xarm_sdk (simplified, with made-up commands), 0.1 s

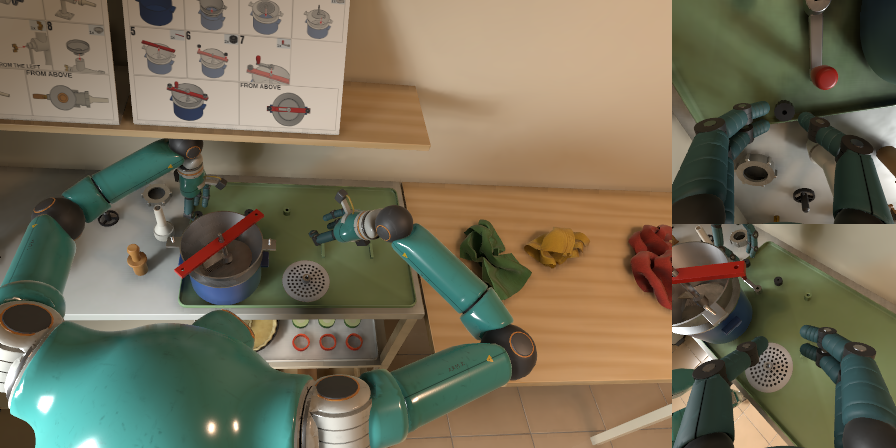R 479 -143 174, 35 59 -73, 85 -53 -3, 35, tips 0 -26 146, 12 25 146, -12 26 147. L 547 192 45, 0 1 -100, -100 -2 0, 31, tips 0 25 146, 12 -24 146, -12 -24 146. Base. Camera -162 -180 1033, 61 1 -79, 18 -98 13
right.set_servo_cartesian([479.2, -142.8, 173.8, -177.9, -43.1, 56.3])
right.set_gripper_position(235)
right.move_thumb(0.0, -26.4, 145.5)
right.move_index(11.5, 25.4, 146.5)
right.move_middle(-11.5, 25.7, 146.7)
left.set_servo_cartesian([546.6, 191.8, 45.1, -180.0, 0.4, -88.8])
left.set_gripper_position(211)
left.move_thumb(0.0, 24.8, 145.7)
left.move_index(11.5, -23.7, 146.5)
left.move_middle(-11.5, -23.7, 146.5)
base.move(0.0, 0.0, 0.0)

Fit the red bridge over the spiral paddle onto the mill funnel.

right.set_servo_cartesian([481.7, -147.8, 172.0, -178.8, -44.0, 57.9])
right.set_gripper_position(238)
right.move_thumb(0.0, -26.7, 145.6)
right.move_index(11.5, 25.3, 146.2)
right.move_middle(-11.5, 25.5, 146.7)
left.set_servo_cartesian([546.3, 192.5, 45.1, -180.0, 0.2, -88.8])
left.set_gripper_position(214)
left.move_index(11.5, -23.6, 146.5)
left.move_middle(-11.5, -23.6, 146.5)
